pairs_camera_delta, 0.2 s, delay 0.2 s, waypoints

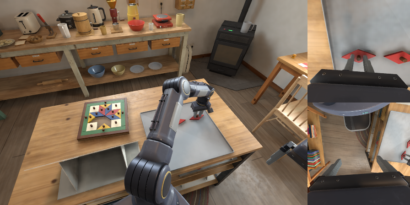R 356 199 368, 0 70 72, -47 -63 61, 110. L 296 87 989, 0 70 72, -98 15 -15, 27. Base. Head 62 46. Camera 802, 0 -69 -72

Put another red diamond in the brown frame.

R: position x=+0 y=+0 z=+0 | L: position x=+0 y=+0 z=-1 rotation rx=+0.2 ry=+0.6 rz=+0.2 grip=-19 | base forward=+0 left=+0 turn_left=+0.0 | head pan=-0.2 tilt=+0.1
